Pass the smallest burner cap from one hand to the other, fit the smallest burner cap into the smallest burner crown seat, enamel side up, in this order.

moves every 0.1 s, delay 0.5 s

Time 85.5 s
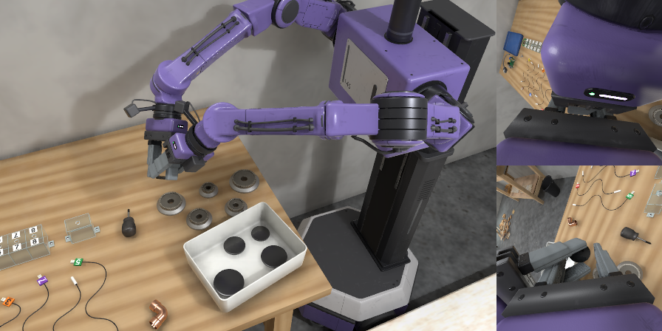C545 R453689430491571431424541551054e520630521 L451687434432573505565557550039e565624405

hold
hold
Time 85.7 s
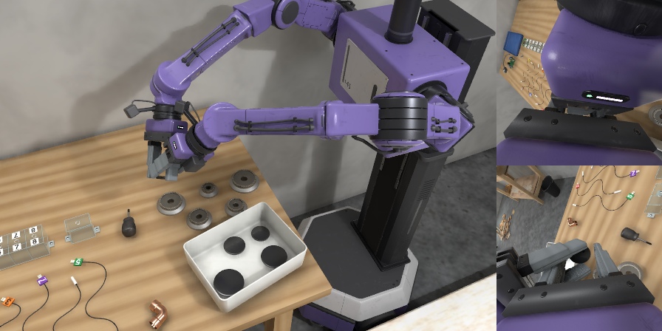C545 R452689430491571430424540551054e520630521 L451687434432573505565557550039e565624405

R501500500500500500490 L500500500500500500525
hold
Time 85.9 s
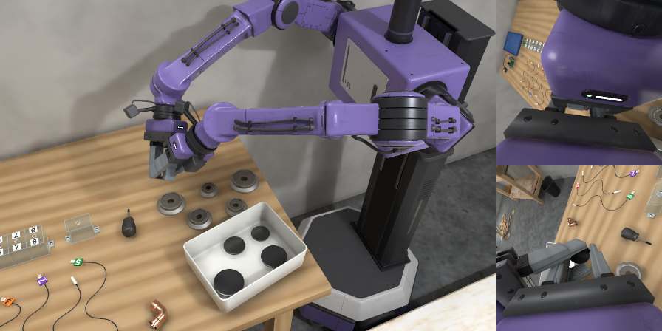C545 R452689430491571430424540551039e520630521 L451687434432573505565557550039e565624405

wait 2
L504496500
L511488500
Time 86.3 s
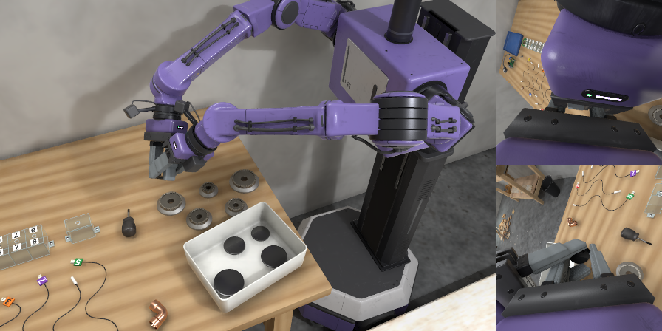C545 R452689430491571430424540551039e520630521 L451687434432573505565557550039e565624405

R498504504501499501500 L518480499
R496511510504497501500 L523476498
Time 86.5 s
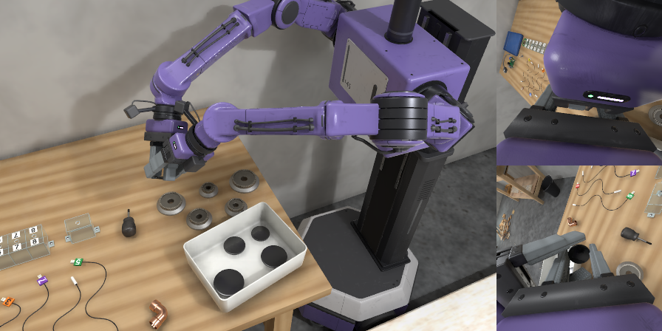C545 R453689430491571431424540551039e520630521 L451687434432573505565557550064e565624405

R499520519508494502500 L524476495
R506527526512491502500 L524479493
R514530532516488503500 L523483489
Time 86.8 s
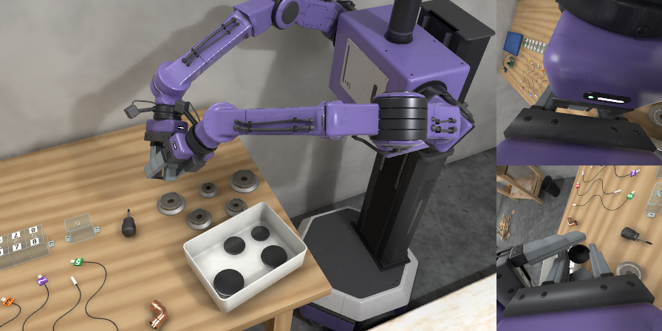C545 R453689430491571431424540551039e520630521 L451687433432573505565557550064e565624405

R521529535518486504500 L522486485500500500500
R525528535520485504500e508487501 L520489482e523496489
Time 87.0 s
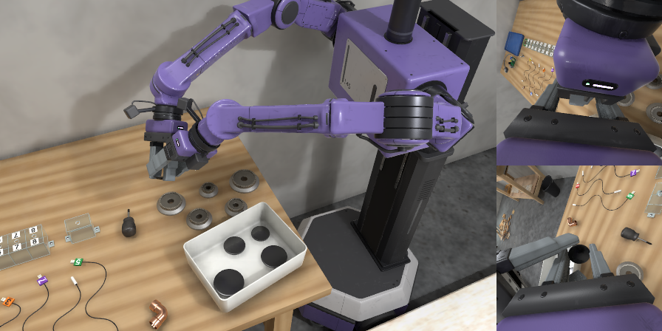C545 R452689430491571431424540551039e520630521 L454684433432573505565557550064e568622404

R526528535520485503500 L518492481
R526529536520485503500e507489501 L516495480
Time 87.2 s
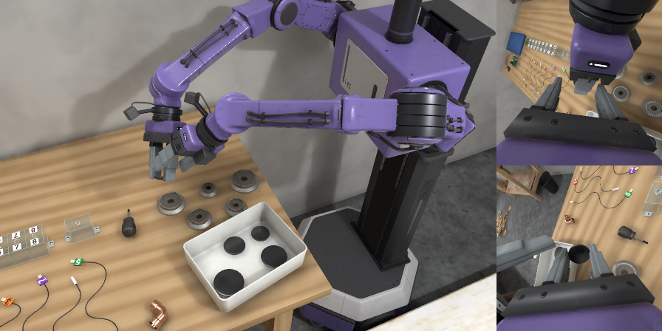C545 R452692433492574433422538551039e519631522 L458680433432573505565557550064e572620402

R525529537520485503500e508490500 L514497481
R526529537520485503500e507491501 L513498481
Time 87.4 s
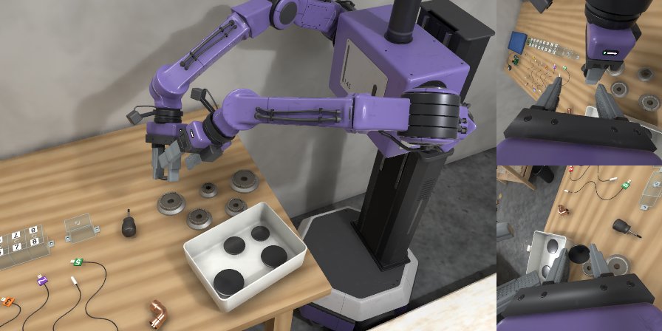C545 R454697438495579439419532548039e519630522 L462677431432573505565557550064e577619400

R526527536520485503500e505492501 L512498482
R525527536520485504500e504493502 L512497483
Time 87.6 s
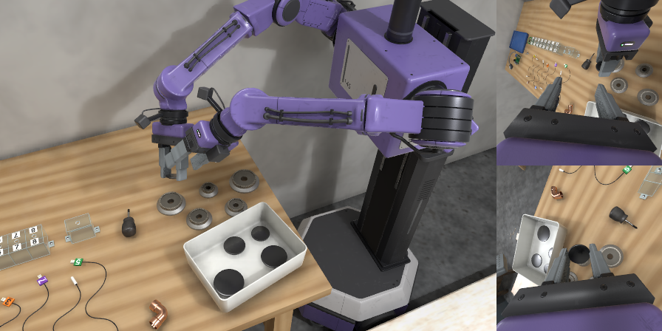C545 R458702444498585447414525545039e521627522 L465675428431573505565557550064e581619398

R524526536520485504500e503495502 L511498484
R522525533518486503500e502497502 L510499485
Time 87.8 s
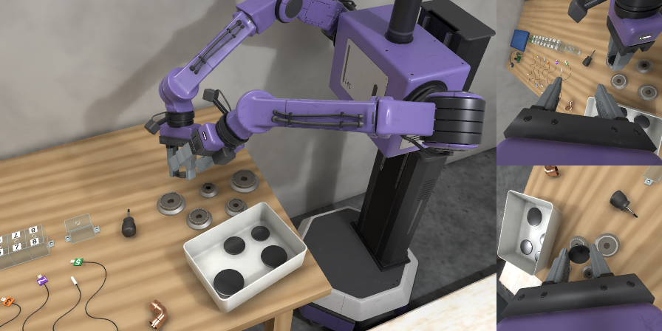C545 R462707450500591457410519539039e522626522 L468674425431573505565558550064e584618396

R518520528515488502500e503498499 L509498486
R513514519511492502500e503499498 L508498488
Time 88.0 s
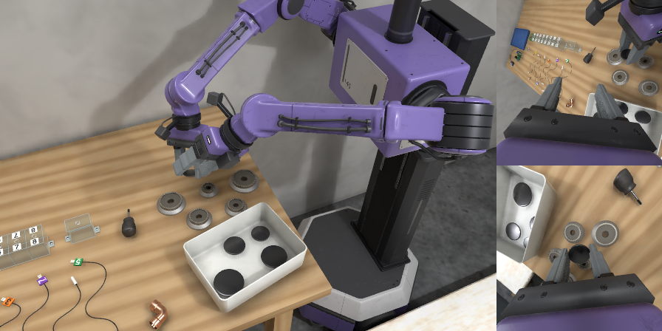C545 R466712456502595468407513533039e523624522 L470673422432573505565557550064e587619394

Re503499497 L508498489
R503503504 L506499492
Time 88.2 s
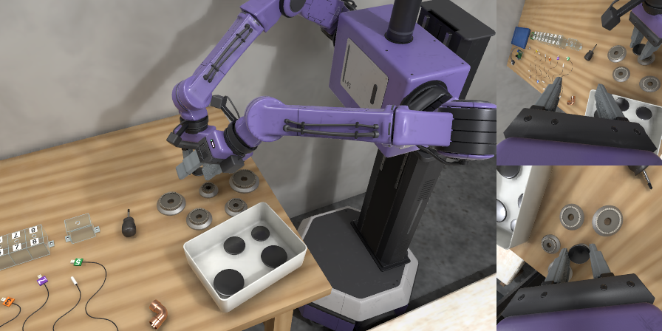C545 R470716462502598479404508526039e524622523 L472673419431573505565557550064e590620392

R501500501501499500500
L501500498
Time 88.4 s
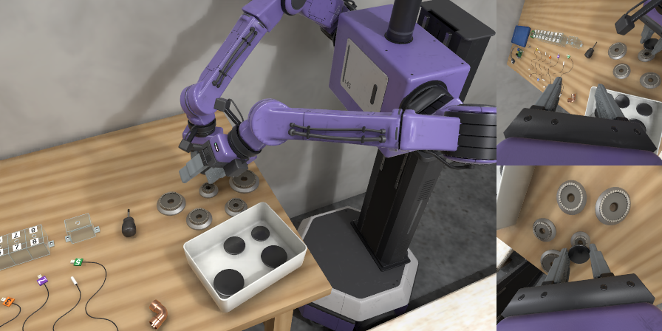C545 R474721468501600490402503518039e525622523 L474673416432573505565557550064e592621391

hold
hold
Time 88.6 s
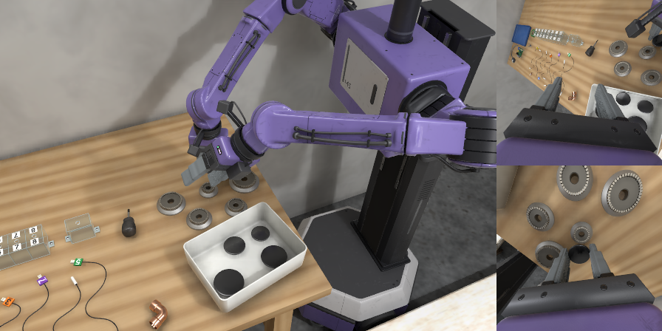C545 R477724472501600498401501513039e525622523 L476672414431573505565557550064e594621390

R497507493e493510499
R493514487e487519497
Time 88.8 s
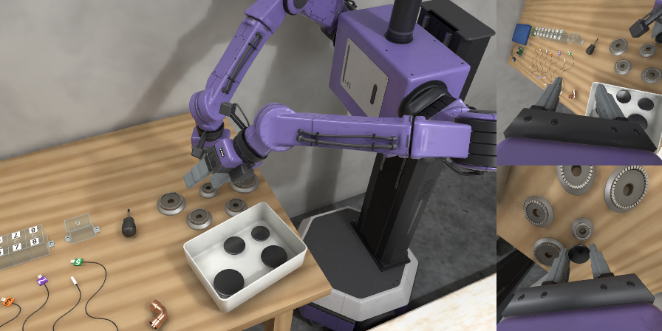C545 R478724472500600500401500511039e525621522 L477672412431573505565557550064e595622389

R490520484
R489521485
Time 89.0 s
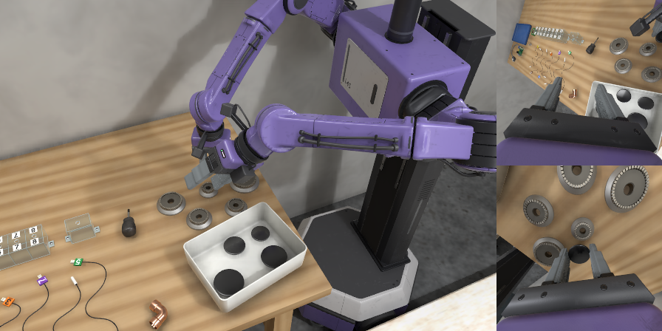C545 R478724473500600500401500511039e525622522 L477672412432573505565557550064e596622389

R492518489
R496515493
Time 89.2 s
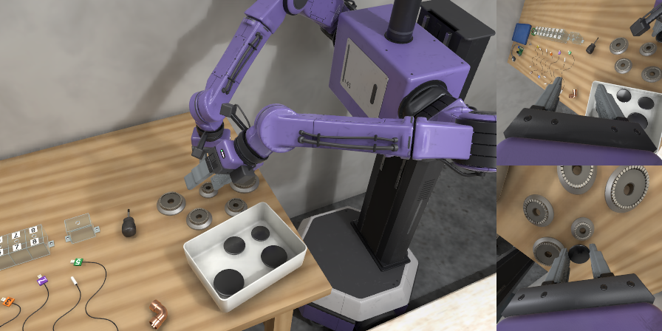C545 R478724473500600500401500511039e525622522 L477672411432573505565557550064e596622389

R499510497
R500508499
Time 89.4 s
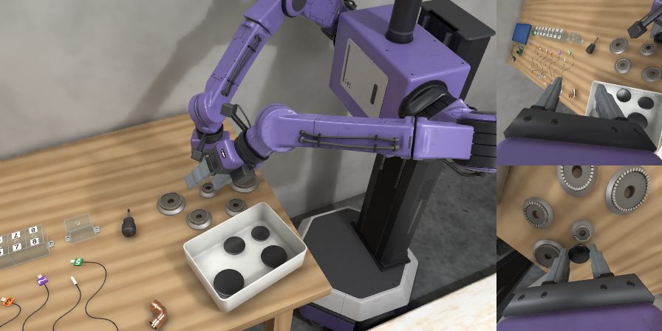C545 R477726471500600501401500511039e523624522 L477672411432573505565557550064e596622389

R500506500
R500506500
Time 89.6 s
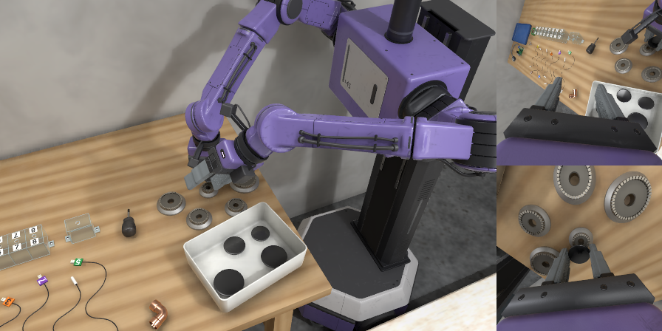C545 R475730468500600501401500511039e521629521 L477672411432573505565557550064e596622389

R500505500
R500505500
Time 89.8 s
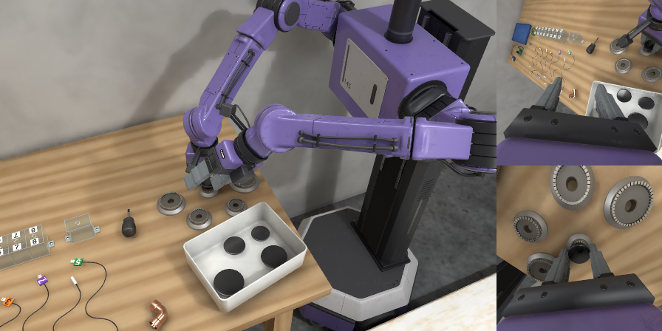C545 R474733467500600501401500511039e520632519 L477672411432573505565557550064e596622389

hold
hold
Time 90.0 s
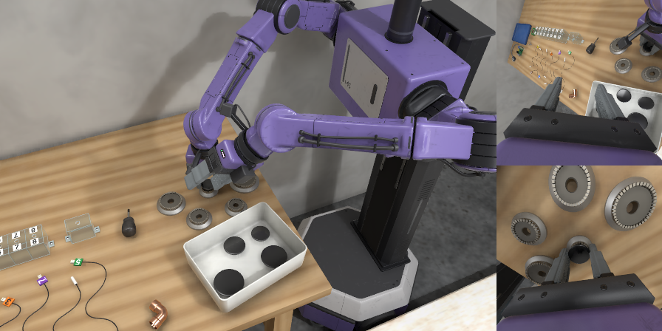C545 R474734466500600500401500511039e520633519 L477672411432573505565557550064e596622389

hold
R500500500
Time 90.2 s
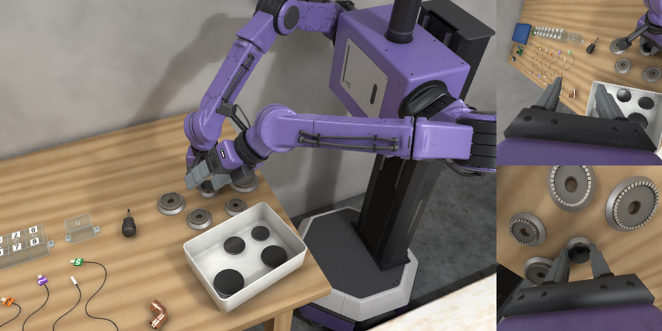C545 R474735466500600500401500511039e520633519 L477672411432573505565557550064e596622389

hold
hold
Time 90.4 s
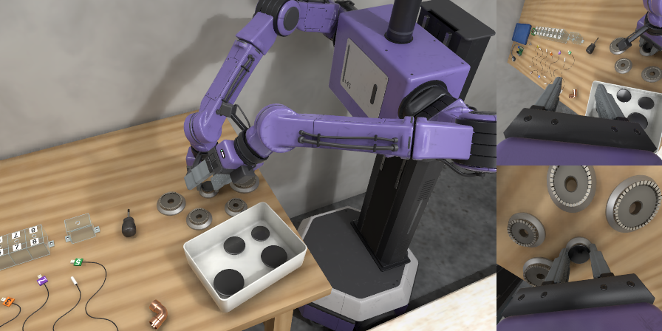C545 R474736466500600500401500511039e520634518 L477672411432573505565557550064e596622389

hold
R500500500500500500515
hold
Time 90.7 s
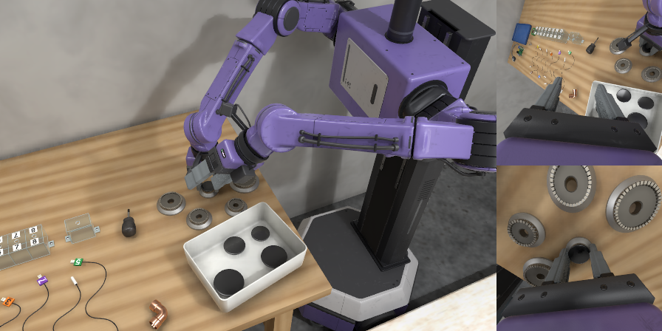C545 R474736466500600500401500511039e520634518 L477672411432573505565557550064e596622389

hold
hold
hold
